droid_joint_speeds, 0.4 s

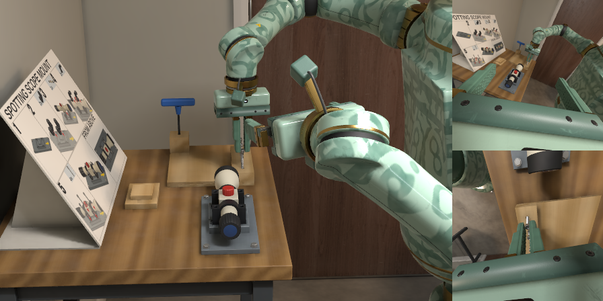R joints 110 52 -111 114 -114 92 -64, 442 -243 82, -1 0 -100, 99 11 -1, 9. L joints 20 63 18 113 -68 90 -67, 396 285 327, 19 -96 -18, -97 -21 10, 110. Torso joints 319. Base. Camera 510 1241 666, -2 -93 -37, -100 3 -1

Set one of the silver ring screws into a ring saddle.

[0.18, -0.07, 0.06, -0.02, 0.13, 0.16, -0.03, 1.00, -0.01, 0.00, 0.00, 0.00, 0.00, 0.00, -0.01, 0.00, 0.003, 0.000, 0.000, 0.000]
